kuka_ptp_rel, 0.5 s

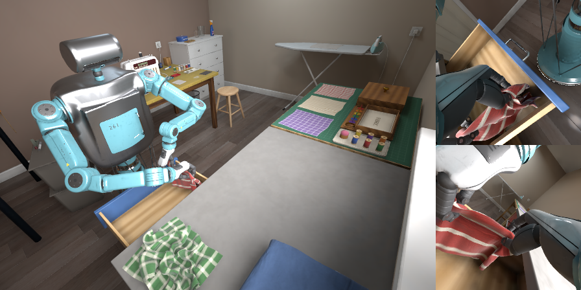R joints 56 12 -53 71 89 -56 -60, 523 65 775, 1 38 -93, 2 93 38, 0, tips 19 46 120, 23 61 125, 5 60 124. L joints 64 27 -74 111 63 -85 -15, 394 68 765, 1 38 -93, 3 93 38, 0, tips 10 -50 119, 21 -57 124, 2 -60 126. Torso joints 223. Base. Camera 1120 -372 1461, -55 60 -58, 77 63 -7

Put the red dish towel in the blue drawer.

R: PTP_REL {A1 -0.99, A2 3.69, A3 0.03, A4 0.79, A5 3.26, A6 -0.30, A7 -3.30}
L: PTP_REL {A1 -0.26, A2 -4.96, A3 -1.41, A4 -3.87, A5 -2.09, A6 0.45, A7 1.19}
